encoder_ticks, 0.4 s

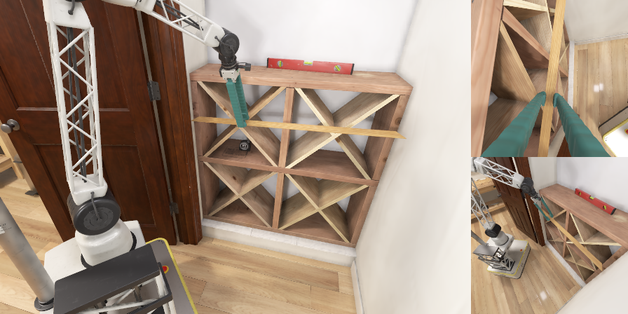R joints 82 6 111 14 42 -131, 227 -734 955, 21 -34 -92, -61 69 -39, 26. Torso joints 204. Camera -794 -103 1447, 74 -43 -51, -50 -87 0
2981,2116,3312,2202,2524,558,26,204

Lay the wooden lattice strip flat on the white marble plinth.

2948,2147,3429,2143,2330,595,17,204
